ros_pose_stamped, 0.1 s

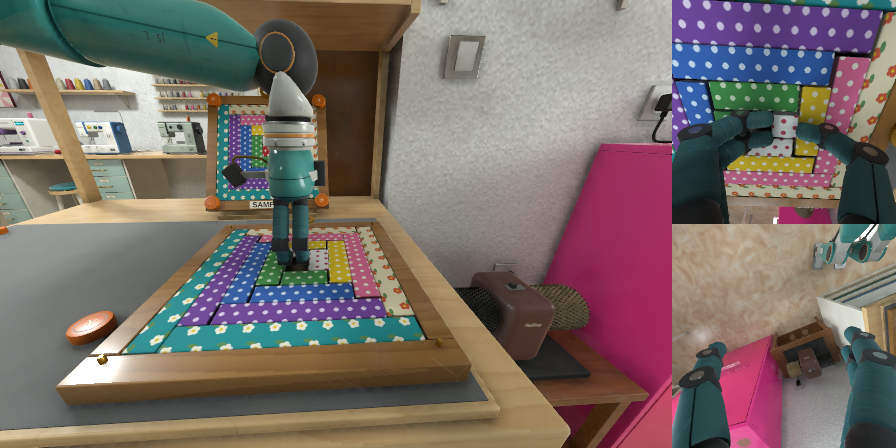R 294 -419 335, 0 0 -100, 0 100 0, 126, tips 0 -75 146, 12 74 147, -12 74 147. L 446 169 31, 0 0 -100, 94 35 0, 21, tips 0 20 130, 12 -18 131, -12 -18 131. Base. Head 18 22. Camera 188 28 195, 88 28 -37, 30 -95 0
right_pose: {position: {x: 0.2940, y: -0.4187, z: 0.3345}, orientation: {x: 0.001, y: -1.000, z: 0.002, w: 0.000}}
right_gripper: {position: 0.1261}
right_thumb: {thumb_x: 0.0000, thumb_y: -0.0749, thumb_z: 0.1456}
right_index: {index_x: 0.0115, index_y: 0.0737, index_z: 0.1467}
right_middle: {middle_x: -0.0115, middle_y: 0.0737, middle_z: 0.1467}
left_pose: {position: {x: 0.4459, y: 0.1691, z: 0.0314}, orientation: {x: -0.569, y: -0.822, z: 0.002, w: 0.001}}
left_gripper: {position: 0.0211}
left_thumb: {thumb_x: 0.0000, thumb_y: 0.0204, thumb_z: 0.1297}
left_index: {index_x: 0.0115, index_y: -0.0178, index_z: 0.1308}
left_middle: {middle_x: -0.0115, middle_y: -0.0178, middle_z: 0.1307}
base: {forward: 0.0000, left: 0.0000, turn_left: 0.000}
head: {pan: 0.309, tilt: 0.384}

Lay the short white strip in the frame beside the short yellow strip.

right_pose: {position: {x: 0.2943, y: -0.4185, z: 0.3345}, orientation: {x: 0.001, y: -1.000, z: 0.002, w: 0.001}}
right_index: {index_x: 0.0115, index_y: 0.0736, index_z: 0.1468}
left_pose: {position: {x: 0.4467, y: 0.1694, z: 0.0307}, orientation: {x: -0.569, y: -0.822, z: 0.001, w: 0.001}}
left_gripper: {position: 0.0225}
left_thumb: {thumb_x: 0.0000, thumb_y: 0.0224, thumb_z: 0.1297}
left_index: {index_x: 0.0115, index_y: -0.0188, index_z: 0.1308}
left_middle: {middle_x: -0.0115, middle_y: -0.0198, middle_z: 0.1307}
base: {forward: -0.0001, left: 0.0001, turn_left: 0.000}
